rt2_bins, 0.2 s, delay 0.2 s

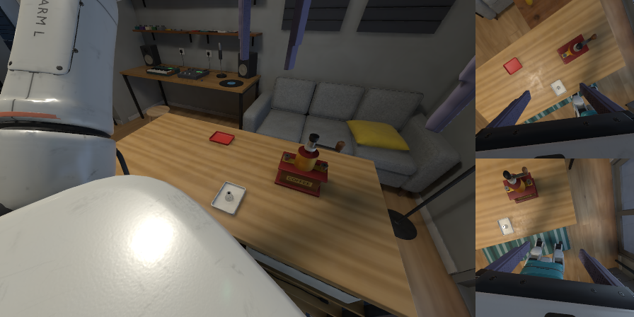R 370 -41 435, 0 0 -100, 0 -100 0, 128. L 478 342 432, 0 0 -100, 0 -100 0, 128. Base. Head 47 42. Camera 127 61 508, 51 54 -67, 73 -68 0

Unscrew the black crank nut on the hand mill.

0 128 128 128 128 128 128 0 128 128 128 128 128 128 0 128 128 114 128 128
